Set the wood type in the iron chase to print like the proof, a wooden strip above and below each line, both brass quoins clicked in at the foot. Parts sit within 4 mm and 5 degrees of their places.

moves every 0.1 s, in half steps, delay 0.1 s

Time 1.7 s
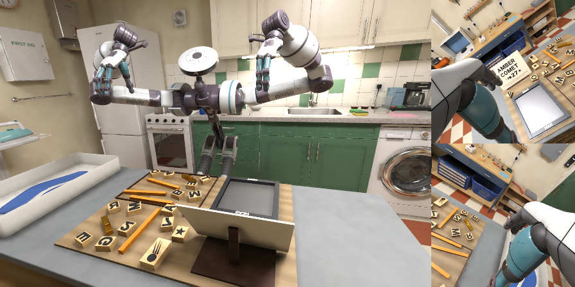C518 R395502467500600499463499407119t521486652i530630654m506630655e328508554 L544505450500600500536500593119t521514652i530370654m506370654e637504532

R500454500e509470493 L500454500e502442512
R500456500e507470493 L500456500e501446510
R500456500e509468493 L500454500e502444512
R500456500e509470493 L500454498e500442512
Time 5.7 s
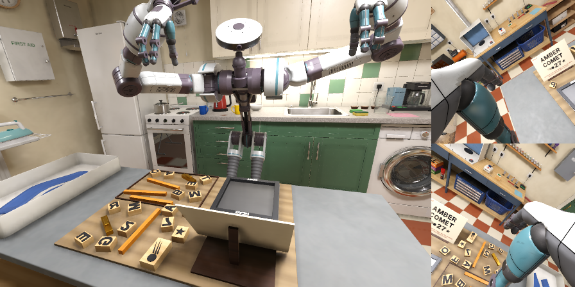C518 R457481423500600500467500405119t521486652i530630654m506630655e391496503 L606483413500600501532499595119t521514652i530370654m506370654e695471508

B502507501
hold
hold
hold
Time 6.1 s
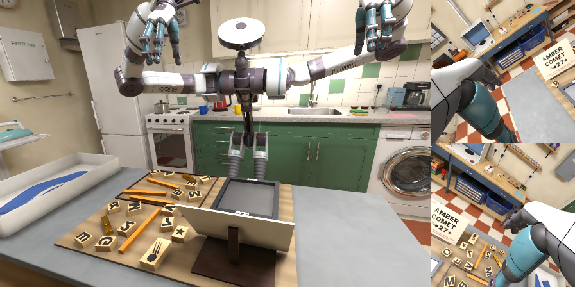C518 R459481422500600500468500405119t521486652i530630654m506630655e394496501 L609483412500600501532499595119t521514652i530370654m506370654e698471506

hold
hold
hold
E496503
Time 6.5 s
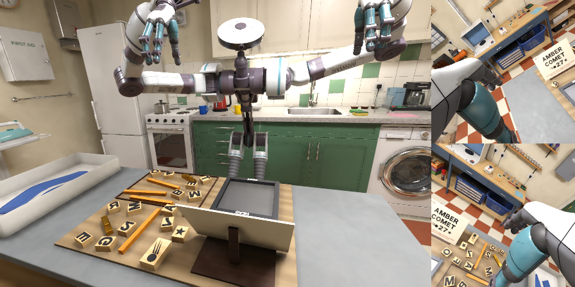C518 R459481422500600500468500405119t521486652i530630654m506630655e394496501 L608483413500600501532499595119t521514652i530370654m506370654e698471506

E477516
E448535
E421552
E413558
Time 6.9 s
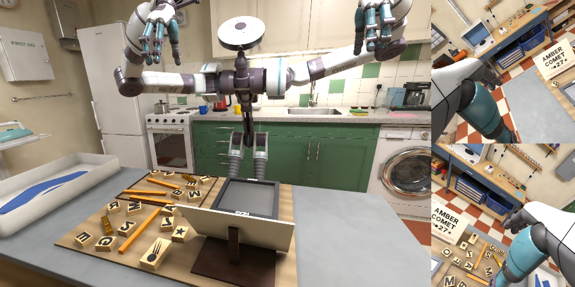C518 R459481422500600500468500405119t521486652i530630654m506630655e394496501 L608483413500600501532499595119t521514652i530370654m506370654e698471506

E427548
hold
hold
hold
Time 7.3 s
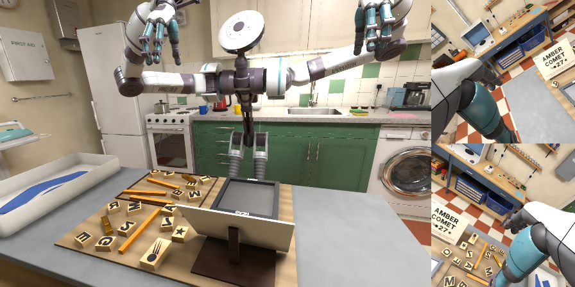C518 R459481422500600500468500405119t521486652i530630654m506630655e394496501 L608483413500600501532499595119t521514652i530370654m506370654e698471506

hold
hold
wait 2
R498522497500490500500t500503501i500497501m500497500e484502520
R494548494500480500500t500506501i500494501m500493500e470508540
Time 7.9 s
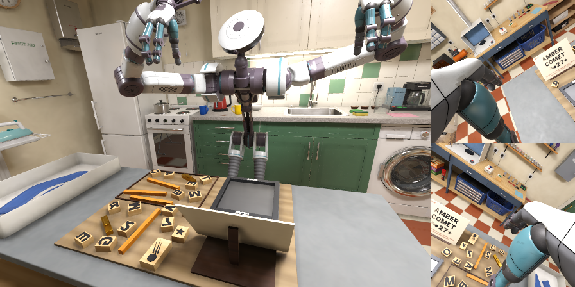C518 R459481422500600500468500405119t521486652i530630654m506630655e394496501 L608483413500600501532499595119t521514652i530370654m506370654e698471506

R486570487500470500500t500509501i500491501m500491500e457512558
R481582479497464499500t500510500i500490500m500490500e459532558
R477594472497460499500t500510500i500490500m500490500e466556549
R474602466499460498500t500510500i500490500m500489500e474568540
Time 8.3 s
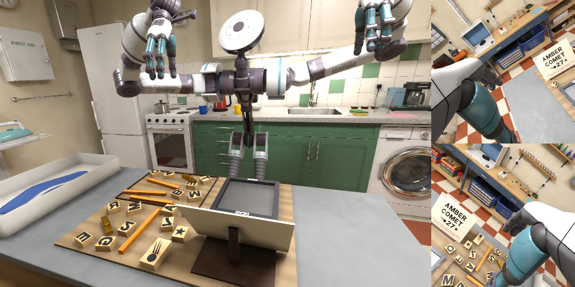C518 R457493420499600500486499401103t522496653i530619655m506620654e387499510 L608483413500600501532499595119t521514652i530370654m506370654e698471506

R472606463499460498500t500510500i500490500m500489500
R474606462498460497500t500511500i500490500m500489500
R473604465496460497500t500511500i500490500m500489500
R473604465497462499500t500511500i500490500m500489500e497572520
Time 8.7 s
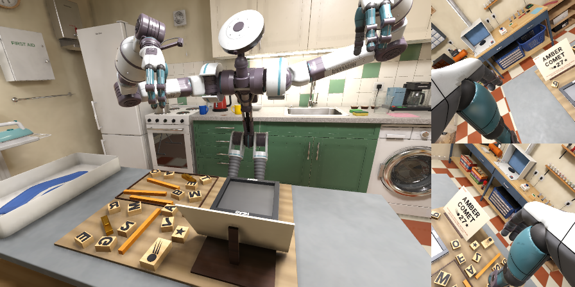C518 R452514412500600499516499401077t522509653i530606655m506606654e383513517 L608483413500600501532499595119t521514652i530370654m506370654e698471506

R473602465497462499500t500510500i500489500m500489500
R475604464499460498500t500509500i500489500m500489500
R472604463499460498500t500509500i500489500m500490500
R473604465497462499500t500509500i500489500m500490500
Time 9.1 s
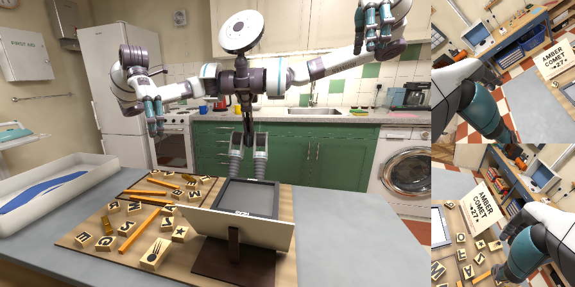C518 R446535405501600498543498410050t521522653i530592655m506592655e383526520 L608483413500600501532499595119t521514652i530370654m506370654e698471506

R473602465497462499500t500510500i500494500m500495500
R473602465497462499500t500509500i500495500m500495500
R475602464497460499500t500503499i500495499m500497499e525536475
R475602464498460501500t501516495i500486496m500492498
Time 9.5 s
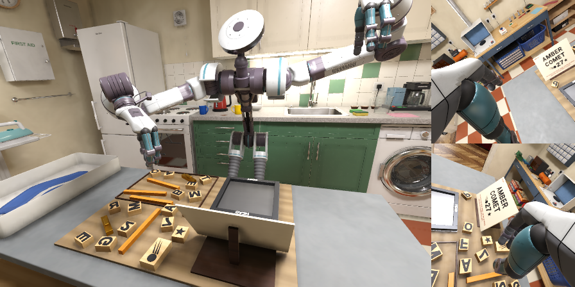C518 R441557397503600497566496425029t522533653i530582655m506583655e387537518 L608483413501600501532499595119t521514652i530370654m506370654e698471506

R473600465500460500500t500501500i500499500m500498500
R474598466500462500500t500505499i500498499m500499500
R479588471498462501500t501514496i500493497m500496498
R486578478498462501500t500496502i500504501m500501501
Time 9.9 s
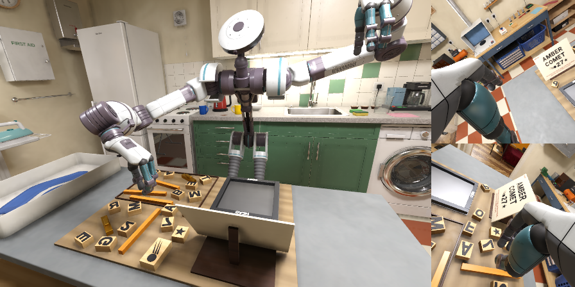C518 R435578390504600498585495447017t522540652i530576654m506578654e395544510 L608483413501600501532499595119t521514652i530370654m506370654e698471506

R490568487498468501500
R496554493500478500500t499489503
R498532497
Rm500501500
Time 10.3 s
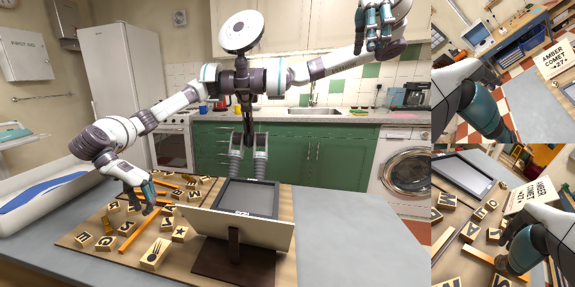C518 R433592387506600498595494468021t522538653i530579654m506579655e403548502 L608483412501600501532499595119t521514652i530370654m506370654e698471506

hold
hold
hold
R500500500
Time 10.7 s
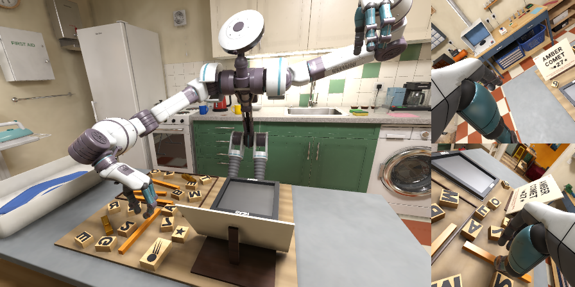C518 R433594387505600499595495469022t521537653i530579655m506580655e403548502 L608483413500600501532499595119t521514652i530370654m506370654e698471506

R500506500500498500500
R499518498e503500498
R501526497e503502498
R501526497
R500528500t500503500i500497500m500496500
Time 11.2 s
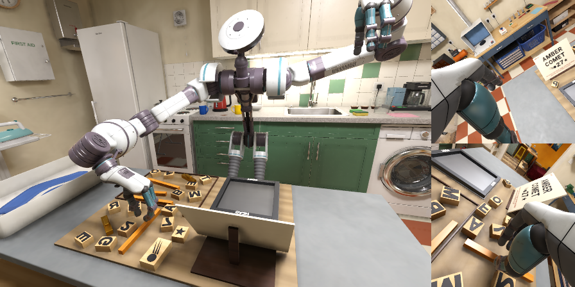C518 R433597386505600499595495469022t521537653i530579655m506580655e404548501 L608483413500600501532499595119t521514652i530370654m506370654e698471506

R500536500t500505500i500495500m500495500
R498536501i500495500m500494500
R501526502t500504500i500495500m500494500
R500510500t500504500i500496500
